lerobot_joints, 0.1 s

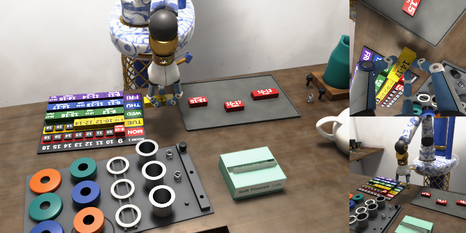R joints -31 39 -22 101 19 49 -12, 501 118 86, -8 -1 -100, 97 21 -8, 29, tips 0 -34 146, 13 9 145, -15 9 146. Torso joints 495. Base. Camera 1272 171 706, -75 -2 -66, -4 100 1
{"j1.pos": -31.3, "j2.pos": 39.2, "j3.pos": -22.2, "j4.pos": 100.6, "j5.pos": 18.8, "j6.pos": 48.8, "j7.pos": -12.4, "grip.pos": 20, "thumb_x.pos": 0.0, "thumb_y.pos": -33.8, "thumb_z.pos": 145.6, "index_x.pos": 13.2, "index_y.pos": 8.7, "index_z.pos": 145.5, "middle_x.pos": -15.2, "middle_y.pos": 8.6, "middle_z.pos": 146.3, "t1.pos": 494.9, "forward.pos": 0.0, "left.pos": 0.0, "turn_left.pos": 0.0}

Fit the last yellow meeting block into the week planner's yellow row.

{"j1.pos": -24.4, "j2.pos": 39.8, "j3.pos": -22.9, "j4.pos": 99.5, "j5.pos": 18.4, "j6.pos": 49.4, "j7.pos": -19.3, "grip.pos": 10, "thumb_x.pos": 0.0, "thumb_y.pos": -30.4, "thumb_z.pos": 144.6, "index_x.pos": 12.3, "index_y.pos": 5.8, "index_z.pos": 144.5, "middle_x.pos": -15.0, "middle_y.pos": 7.1, "middle_z.pos": 145.9, "t1.pos": 494.7, "forward.pos": -0.1, "left.pos": -0.1, "turn_left.pos": 0.0}
